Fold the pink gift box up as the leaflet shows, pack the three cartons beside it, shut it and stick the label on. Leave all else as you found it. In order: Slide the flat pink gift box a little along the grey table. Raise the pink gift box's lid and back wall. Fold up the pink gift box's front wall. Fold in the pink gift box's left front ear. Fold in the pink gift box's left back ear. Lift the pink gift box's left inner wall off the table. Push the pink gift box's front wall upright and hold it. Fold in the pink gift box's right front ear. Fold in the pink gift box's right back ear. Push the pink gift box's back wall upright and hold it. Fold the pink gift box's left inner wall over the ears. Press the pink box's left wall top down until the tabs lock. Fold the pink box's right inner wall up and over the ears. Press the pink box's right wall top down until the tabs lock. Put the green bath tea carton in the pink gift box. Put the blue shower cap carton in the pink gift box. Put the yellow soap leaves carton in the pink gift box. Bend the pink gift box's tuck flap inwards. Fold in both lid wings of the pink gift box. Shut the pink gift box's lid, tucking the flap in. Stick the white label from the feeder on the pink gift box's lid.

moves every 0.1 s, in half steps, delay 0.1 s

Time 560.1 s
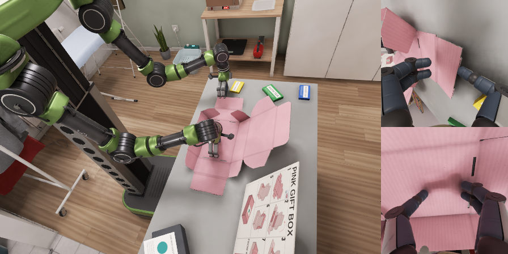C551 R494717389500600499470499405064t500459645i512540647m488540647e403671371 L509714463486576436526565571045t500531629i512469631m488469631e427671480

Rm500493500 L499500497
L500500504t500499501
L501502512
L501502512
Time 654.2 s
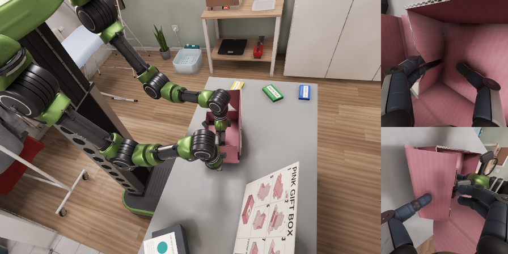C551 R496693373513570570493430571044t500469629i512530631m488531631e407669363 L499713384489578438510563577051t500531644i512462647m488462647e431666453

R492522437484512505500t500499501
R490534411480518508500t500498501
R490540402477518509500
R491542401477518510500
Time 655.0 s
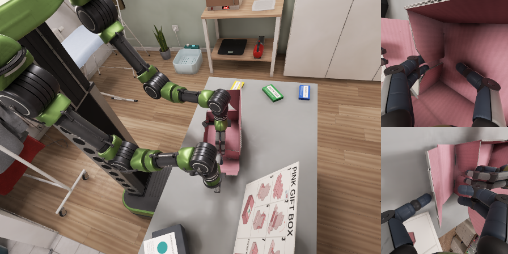C551 R494703351517583554508445583045t500468630i512530631m488531631e406669359 L499713384489578438510563577051t500531644i512462647m488462647e431666453

R498500499497500501500
hold
hold
hold
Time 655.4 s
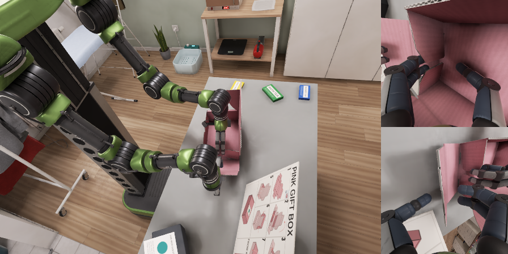C551 R494703349517584552509446584045t500468630i512530631m488531631e406669359 L499713384489578438510563577051t500531644i512462647m488462647e431666453

Rt500498502i500502502m500502502
Rt500488511i500511510m500511510
Rt500473516i500527516m500527516
Rt500464514i500533514m500533514
Rt500469506i500528507m500528507
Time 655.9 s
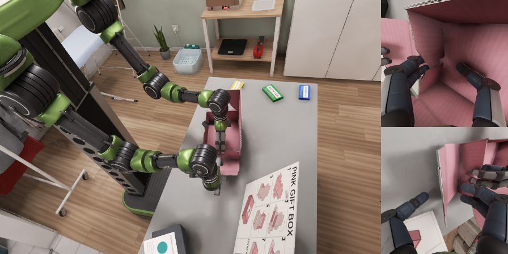C551 R494703349517584552509446584068t500457639i512541640m488542640e406669359 L499713384489578438510563577051t500531644i512462647m488462647e431666453

Rt500482501
Rt500492499i500510499m500510499
hold
hold
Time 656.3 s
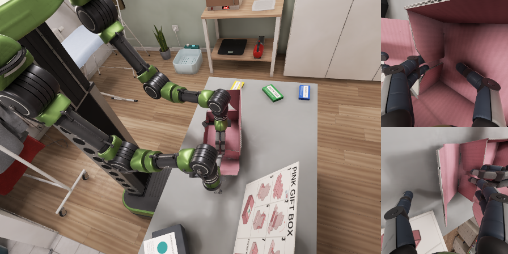C551 R494703349517584552509446584126t500426646i512571647m488572647e406669359 L499713384489578438510563577051t500531644i512462647m488462647e431666453

Rt500499500 L496504498501500498500
L494502495505500496500t500508502
L493500492507500495500t500513502i500495500m500495500
L494498490510500494500t500509502i500499500m500498500
L494498490510500494500t500517501i500492500m500492500
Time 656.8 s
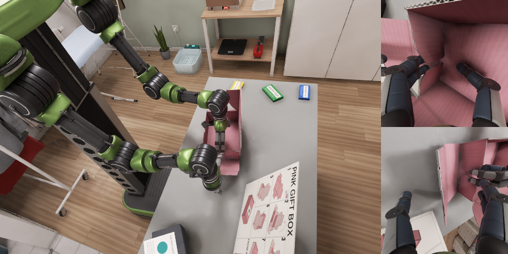C551 R494703349517584552509446584126t500425645i512574646m488574646e406669359 L499713384490579440511561578054t500533644i512462647m488462647e431666452

L493494492508500493500t500512501i500499500m500499500
R500498500503500499500 L491476495500506491500t500520500i500493500m500493500
Rt500501500m500499500 L490458502493512492500t500519500
L492438507488518493500t500516499
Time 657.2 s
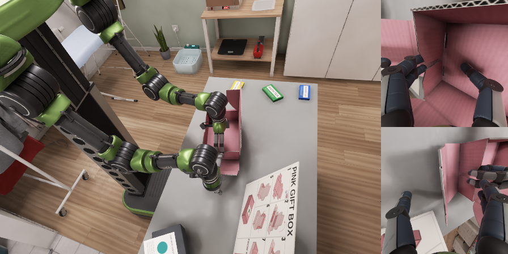C551 R494703349517584552509446584126t500425645i512574646m488574646e406669359 L498711382493582444514557581069t500543646i512457647m488457647e430666450

R496496498t500504500i500497500m500497500 L493430510485522494500t500501500i500499500m500499500
R496494495503502499500t500505502i500495502m500496502 L493434512487524495500t500493500
R495492488505502498500t500503500i500496500m500497500 L493446512489526494500t500495500i500501500m500502500
R495490484506502497500t500503501i500497501m500497501 L495458513492528494500t500495500
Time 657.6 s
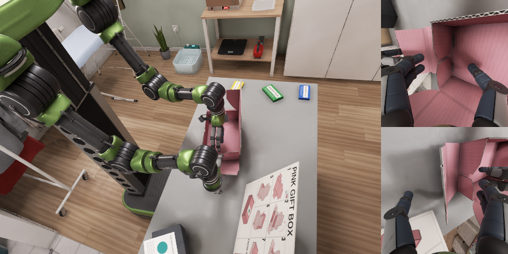C551 R494703349517583553509445583126t500428646i512571647m488571647e406669358 L497700383489578439525562575083t500554645i512453647m488453647e430667452

R495486479508502497500t500510503i500492502m500492502 L496468516494530495500t500495500i500502500m500502500
R494486477508504497500t500503499i500496499m500497499 L497474519495530493500t500493500i500505500m500504500
R495484475508504497500 L496478520497532492500t500497500i500503500m500502500
R493484474508504497500i500499498m500500498 L495482522498534490500t500496500i500503500m500504500
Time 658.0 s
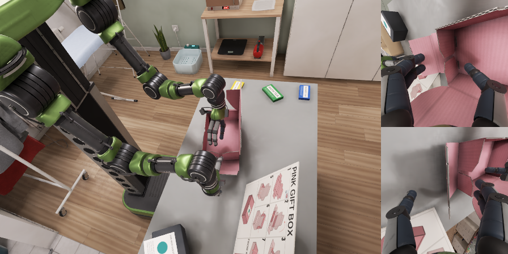C551 R494701346519581556509442581116t500434648i512566648m488567648e406669357 L496695385482576438537563568077t500548645i512454647m488455647e430666453

R493482471509504496500t500502499i500497499m500497499 L497486523500534491500t500493500i500506500m500506500
R491484470509504496500t500504500i500495500m500496500 L496492525502534492500t500497500i500502500m500501500
R492486469507506495500t500505500i500494500m500495500 L498494526503536490500t500494500i500505500m500504500
R492486469506506497500t500504500i500495500m500495500 L498498526506536489500t500501500i500498500m500499500
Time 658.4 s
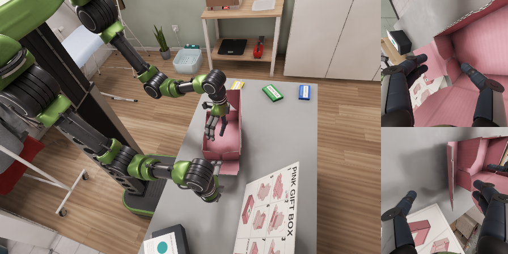C551 R493698341522577560510437577110t500436646i512561646m488563647e406669354 L496692389473577442555561557064t500541645i512460647m488460647e431666454

R491488470506506497500t500504500i500494500m500495500 L498500526506536489500i500499500
R491490470506504497500t500504500m500495500 L498504526506536489500t500502500m500499500
R490494472505504496500t500504500i500494500m500495500 L499506527506536489500t500499500i500501500m500501500
R492498473505504496500t500504500m500495500 L501510528507536488500t500499500i500501500m500501500
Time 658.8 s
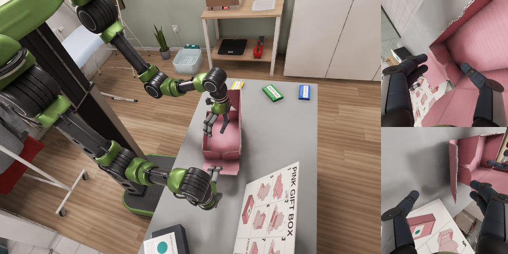C551 R492697335526574563511433574099t500440646i512555646m488557647e405668351 L495692393467581451569556545065t500542645i512460647m488460647e432666455

R491502475502504496500t500508500i500494500m500495500 L500512530507536488500
R490506477502504496500t500504500m500495500 L500514530506536485500t500496500i500503500m500503500
R491510479499504497500t500507500i500494500m500495500 L501516528506536485500t500498500i500502500m500502500
R490514484m500495500 L503520529507534483500t500495500i500504500m500504500
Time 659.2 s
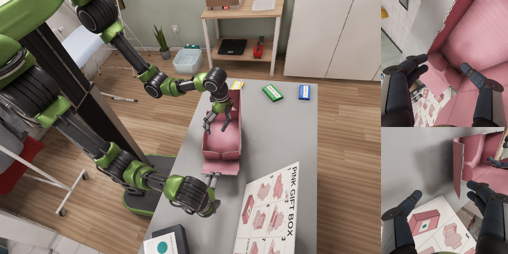C551 R491697330529572563511432572086t500447646i512549646m488552646e404668350 L496694398463585462582549531063t500540645i512460647m488460647e431667455

R491518486496502498500i500494500m500495500 L504522527505534482500t500499500i500502500m500502500
R492522489494502499500t500504500m500495500 L507524526505532478500t500496500i500503500m500503500
R491524491t500504500i500495500m500495500 L507526526506532476500t500499500i500501500m500501500
R492524494494500499500t500504500i500496500m500495500 L508530527505530473500t500500501
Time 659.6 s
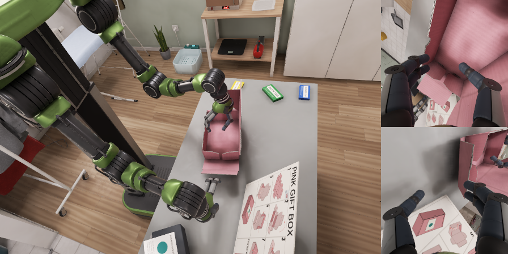C551 R489699328530572562512432573078t500451646i512544646m488547646e403669349 L496697402465589471590541517057t500537645i512463647m488463647e429668457

R493524496492500498500t500508500i500495500m500495500 L511530526503528472500t500499500i500501500m500501500
R494526499492498498500t500505500i500495500m500495500 L512534524504524471500t500499500
R495526502492498498500t500505500i500495500m500495500 L513536523504522471500
R495526502492498498500t500505500m500495500 L515546524504522466500i500501500m500501500
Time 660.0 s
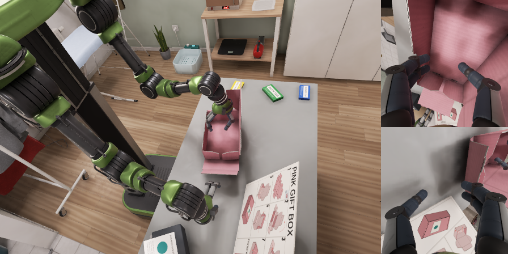C551 R488704326531574559511435575066t500457646i512540646m488541646e401670351 L499703407475595479597526501055t500536646i512464647m488464647e423671460

R494526503492500498500t500506499i500496500 L515552524504520466500
R495518504t500513498i500491499m500491499 L510556519505514473500
R497510505496502498500t500503500i500498500m500498500 L503552511504508484500
R499502502499502497500t500498500i500502500 L500544504506504492500
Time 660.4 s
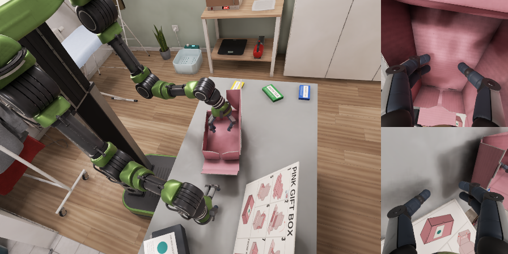C551 R488709326531577556510438578052t500465645i512534646m488535646e399671352 L502712411492599485599506488053t500535646i512465647m488465647e416674464

R499500502500504496500m500503501 L498534499506502497500
L498520499
Rm500501500 Lt500502500
hold
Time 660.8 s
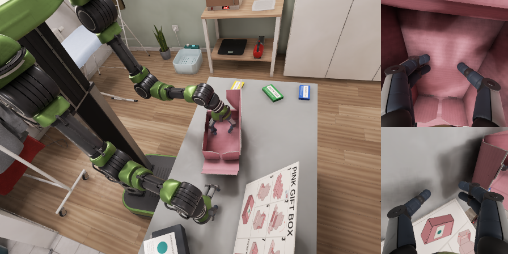C551 R488709326534576555510439578054t500464645i512535646m488535647e398671353 L502717411496599488599502487052t500534645i512464646m488465647e414674465

Lt500502501i500502501
hold
hold
R501498532504498502500t500502500i500499500m500498500 Lt500503502i500503501
